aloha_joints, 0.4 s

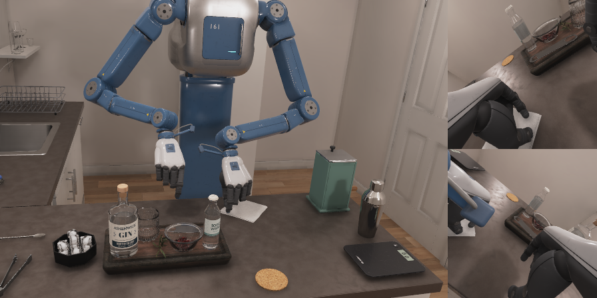R joints -5 39 -30 118 7 -61 41, 539 -242 89, 0 1 -100, 100 8 0, 40, tips 21 25 177, 22 110 178, 9 62 106, -14 57 94, -31 55 84. L joints 28 19 -75 95 -5 -78 82, 581 -31 24, 0 0 -100, -99 -10 0, 8, tips 21 -45 176, 30 -86 178, 1 -62 106, -15 -57 94, -30 -56 85. Torso joints 746. Camera 1937 -421 797, -91 24 -35, 23 97 7
[0.485, 0.332, -1.308, 1.657, -0.089, -1.359, 1.428, 0.06, 0.021, -0.045, 0.176, 0.030, -0.086, 0.178, 0.001, -0.062, 0.106, -0.015, -0.057, 0.094, -0.030, -0.056, 0.085, -0.093, 0.676, -0.516, 2.057, 0.116, -1.066, 0.711, 0.29, 0.021, 0.025, 0.177, 0.022, 0.110, 0.178, 0.009, 0.062, 0.106, -0.014, 0.057, 0.094, -0.031, 0.055, 0.084, 0.746]

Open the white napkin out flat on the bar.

[0.482, 0.332, -1.309, 1.653, -0.092, -1.353, 1.430, 0.00, 0.024, -0.075, 0.166, 0.030, -0.063, 0.168, 0.005, -0.061, 0.100, -0.015, -0.057, 0.091, -0.030, -0.056, 0.081, -0.093, 0.676, -0.516, 2.057, 0.116, -1.066, 0.711, 0.13, 0.021, 0.041, 0.177, 0.021, 0.092, 0.178, 0.009, 0.062, 0.106, -0.014, 0.057, 0.094, -0.030, 0.056, 0.084, 0.746]
